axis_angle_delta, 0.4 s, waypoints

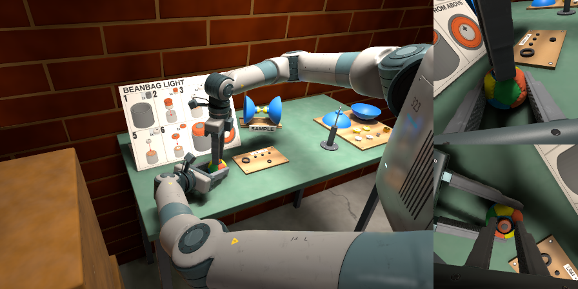R 513 -346 62, 0 0 -100, -16 -99 0, 29. L 511 -348 20, -40 -87 -31, -91 42 0, 56. Base. Camera 376 406 616, 16 -82 -55, -98 -20 2

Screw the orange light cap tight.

right position: 0.0 0.0 0.0; rotation: 0.01 0.01 1.00 2.0
left position: 0.0 0.0 -0.1; rotation: 0.87 -0.49 0.00 0.1; gripper: 5.5
base: 0.0 0.0 0.0
